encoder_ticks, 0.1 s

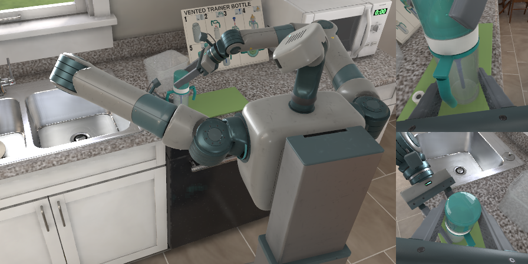R joints 98 14 -90 105 -107 49 35, 591 201 175, 30 66 -69, 92 -40 1, 59. L joints -60 127 26 116 -133 -16 35, 591 192 47, 36 -79 -50, -91 -41 -1, 61. Torso joints 691. Base. Camera -729 523 1008, 75 -23 -62, -27 -96 3
3161,2203,1020,3248,827,2602,2445,59,1362,3493,2345,3365,536,1860,2447,61,691,0,0,2048

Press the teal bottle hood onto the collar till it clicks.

3156,2197,1006,3241,823,2600,2444,47,1371,3501,2336,3363,535,1854,2457,51,689,0,0,2048
